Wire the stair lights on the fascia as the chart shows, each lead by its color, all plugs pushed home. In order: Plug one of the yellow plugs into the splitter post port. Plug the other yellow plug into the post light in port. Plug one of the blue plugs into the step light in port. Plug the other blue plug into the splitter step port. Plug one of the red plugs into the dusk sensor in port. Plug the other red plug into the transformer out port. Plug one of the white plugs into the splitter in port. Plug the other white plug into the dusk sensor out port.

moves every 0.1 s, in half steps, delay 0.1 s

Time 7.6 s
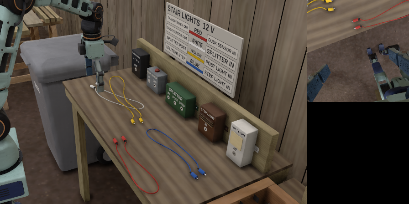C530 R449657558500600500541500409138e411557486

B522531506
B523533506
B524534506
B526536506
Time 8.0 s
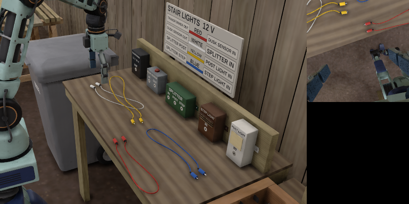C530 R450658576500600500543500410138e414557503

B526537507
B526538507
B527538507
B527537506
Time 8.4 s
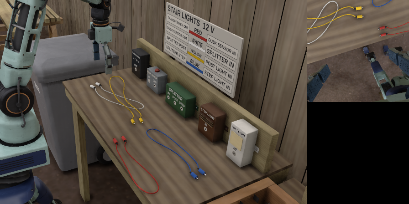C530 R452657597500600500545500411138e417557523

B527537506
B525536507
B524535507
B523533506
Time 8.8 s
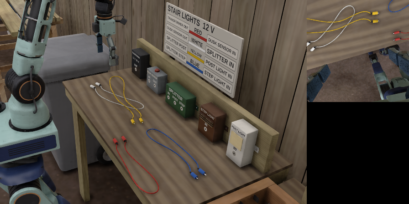C530 R453658618500600500547500412138e419557544

B522531505
B520528505
B518525505
B516522504
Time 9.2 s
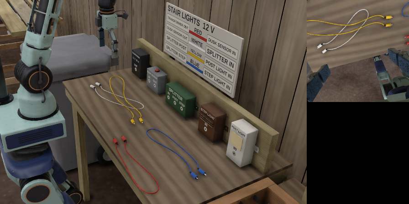C530 R453658636500600500548500412138e421557561

B514519503
B511516503
B508512502
B505507501
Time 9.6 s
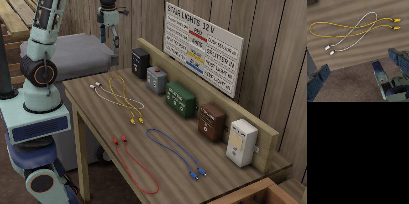C530 R453658647500600500549500413138e422557572

B503503501
hold
hold
R501502498500502500492
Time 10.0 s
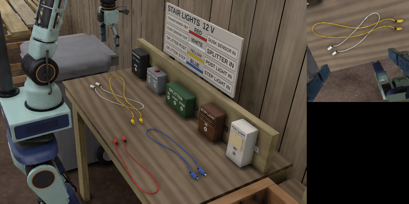C530 R453658650500600500549500413138e422557575

R508508491501510498500
R515518481503522497477
R525528469504536493500
R535536461502546491476
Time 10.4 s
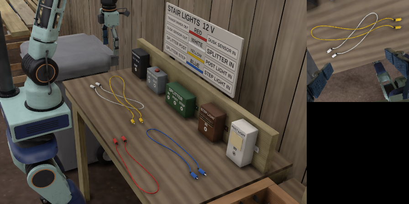C530 R455660648501600501542500409122e422556574

R540540455503552490500
R541544453502554488473
R539544452499552489500
R538546454499552489477
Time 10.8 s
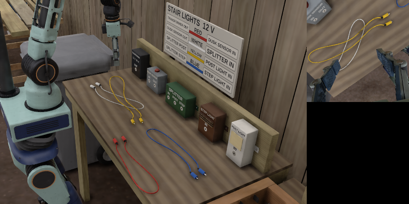C530 R463668638509600501505500400090e420556572

R539548452499554489500
R541548451496554489477
R542548452495554491500
R541550453495552491480
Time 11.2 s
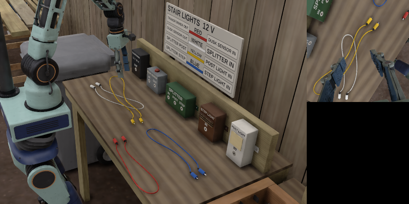C530 R472679627516599494464500407062e423557575

R542554449493554489500
R542556449493554489485
R543560447492554491500
R542562449491552492492e548536539
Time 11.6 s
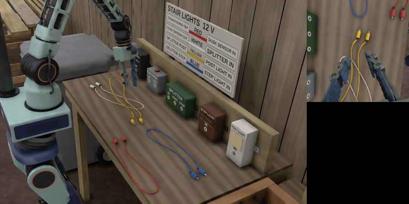C530 R481691616518597482429500429036e430562582

R541562451492548494500
R536554457494540495500
R523540469495528496500
R514528480495518496500
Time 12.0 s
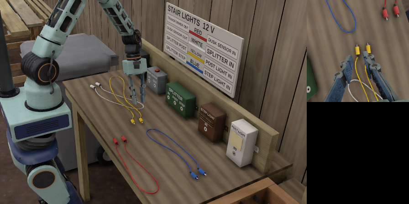C530 R490704606513595471409499459028e440570590

R506514489497510497500
hold
hold
hold
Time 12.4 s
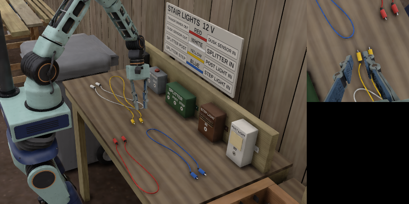C530 R492708603511594467405500468028e443573593

R502512501
R500528503
R500546503502498501500
R499556502
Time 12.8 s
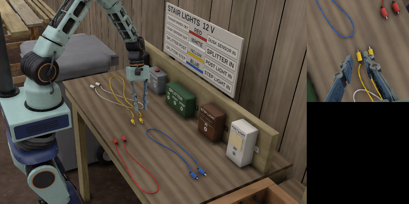C530 R492710603511594467405500468028e444575595

R500554500
R499544502
R499528502
R502514501
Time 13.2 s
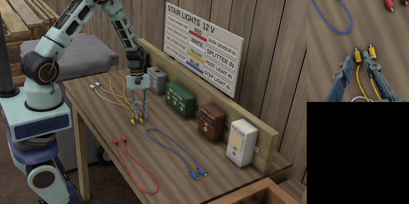C530 R492722604511594468406500467028e448582600

R500506500
hold
hold
hold
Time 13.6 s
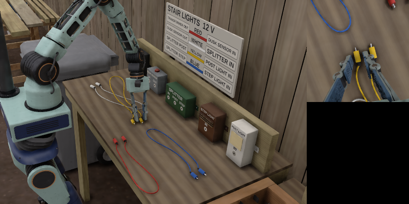C530 R492724604511594468406500467028e449583601

R500500500500500500472
hold
hold
hold
hold
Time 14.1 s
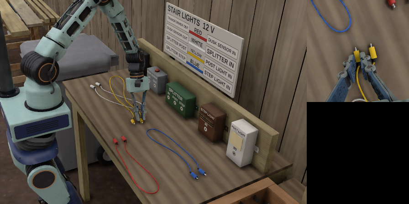C530 R492724604511594468406500467013e449583601

hold
hold
hold
R505476504500494500500
R511454509500484500500
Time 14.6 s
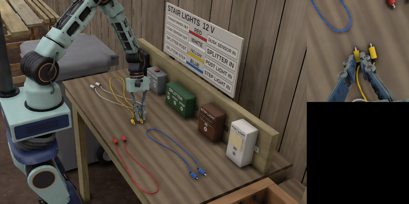C530 R492724604511594468406500467012e449583601

R517446514500468500500
R523450516500456500500
R524466517500448500500e490474471
R521486515500446500500
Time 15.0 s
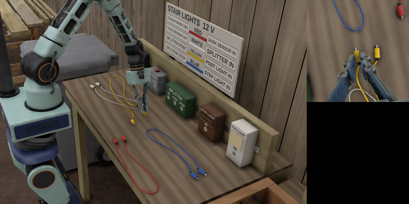C530 R496713607518594472416500446012e444576596

R521494515500446500500
R522494518501446498500
R520492516501446498500
R520492516500444500500
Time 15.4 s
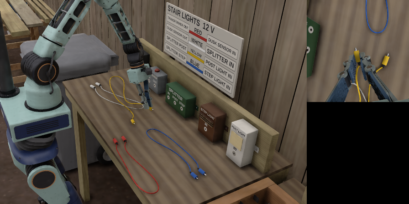C530 R501711610528594481445500417012e444573592

R520494516500444500500
R522494518500446500500
R520492516502446501500
R521494515502444501500
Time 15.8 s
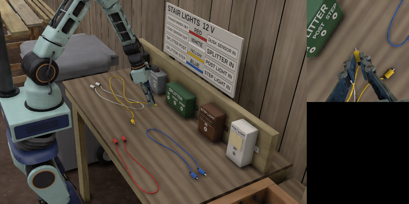C530 R505709614534594494484500401012e445571587

R524498517501444498500
R528504523501448498500
R531510525503452500500
R533512522503458500500
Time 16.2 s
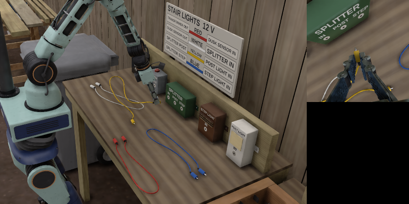C530 R510709618533594509525500403012e451572578

R527514517500470500500
R520512514500480500500
R509506508
R503500503501498498500
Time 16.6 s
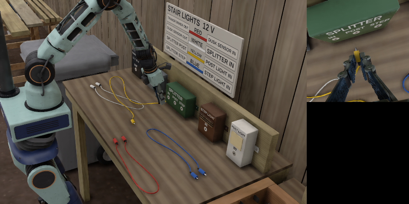C530 R516712622530594516548500412012e461577571

hold
R500500500500500500500
hold
hold
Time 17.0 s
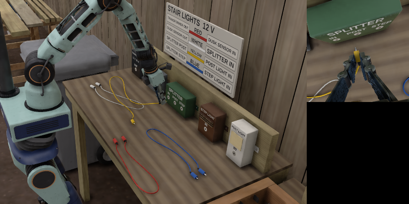C530 R517712622530594517549500413012e461577571

R513506497
R524512496
R531514497499500502500
R533510501e528526484
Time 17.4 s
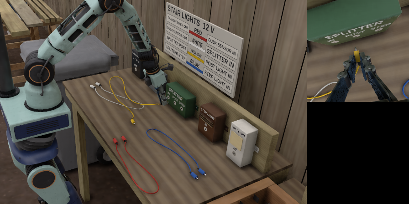C530 R519713622530594517549500413012e463579570

R525506507
R521502509
R516498508
R516498508
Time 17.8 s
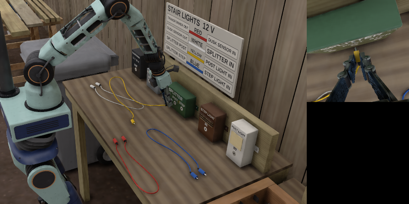C530 R525715623529594517549500413012e468584568

R514498509
R516498508
R520498511
R520498511
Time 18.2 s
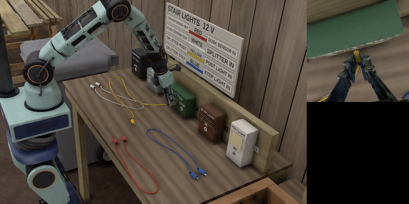C530 R527714624528595516549500413012e469585567

R521498512
R520498511
hold
hold
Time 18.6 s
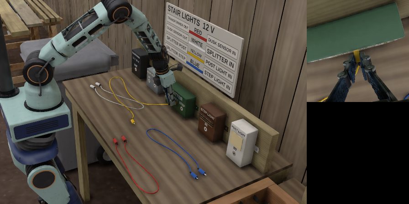C530 R528714625528595515549500413012e470587567

R509500505
R502500501504500495515
hold
R502500501
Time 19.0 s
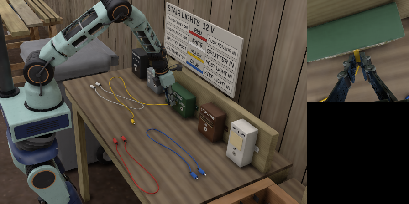C530 R529714625529594517549500413016e470586567

hold
hold
hold
R488482493
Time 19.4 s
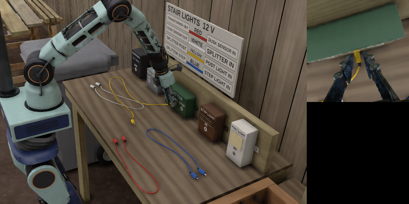C530 R529714625529594517549500413028e469586568

R473464486498502499500
R458452476498512499500
R448454472499526502500
R451472475499538502500
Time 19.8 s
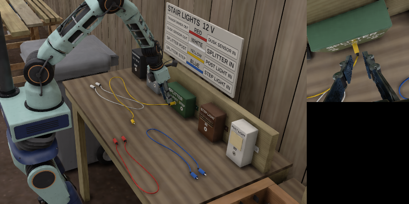C530 R522706621531594515543500410028e463578567

R457490477499548502500e451470540
R461498478499554502500e457480543
R461500475497554500500e460486542
R459502477497552500500e467490537
